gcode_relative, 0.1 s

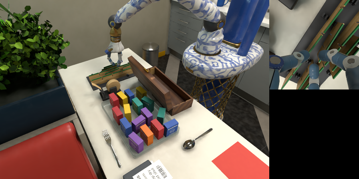R 563 -247 120, 8 0 -100, 3 -100 0, 18, tips 0 -17 146, 15 9 146, -15 9 146. Base. Camera 905 584 674, -36 -66 -66, -86 51 -4

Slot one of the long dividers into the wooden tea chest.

G91 G1 X-0.1 Y-0.9 Z-6.5 A0.0 B0.2 C-1.2 S19.9
